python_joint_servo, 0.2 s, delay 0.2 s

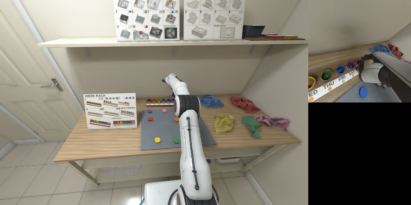R joints 5 51 54 -46 70 46, 832 -129 86, -8 13 -99, 51 -85 -15, 0, tips 46 111 134, 41 156 172, 8 57 91, -14 54 84, -31 53 77. Torso joints 458. Base. Camera 28 149 736, 77 -7 -63, -9 -100 0
arm.servo_j([0.085, 0.896, 0.949, -0.800, 1.220, 0.799])
arm.gripper.move(0.000)
arm.move_thumb(0.046, 0.111, 0.134)
arm.move_index(0.041, 0.156, 0.172)
arm.move_middle(0.008, 0.057, 0.091)
arm.move_ring(-0.014, 0.054, 0.084)
arm.move_little(-0.031, 0.053, 0.077)
torso.move(0.458)
base.move(0.000, 0.000, 0.000)

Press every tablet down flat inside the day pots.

arm.servo_j([0.082, 0.921, 0.989, -0.796, 1.153, 0.859])
arm.move_thumb(0.047, 0.110, 0.134)
arm.move_little(-0.030, 0.053, 0.078)
